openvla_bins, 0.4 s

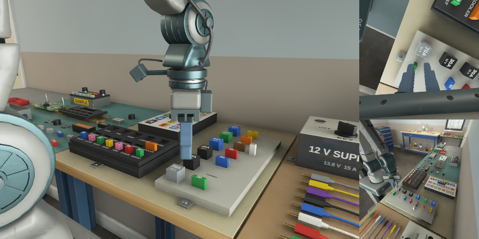R 12 58 466, 0 96 29, 6 -29 96, 17. Base. Camera 275, 0 -96 -29

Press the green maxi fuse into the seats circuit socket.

143 145 122 128 208 151 39 128 128 128
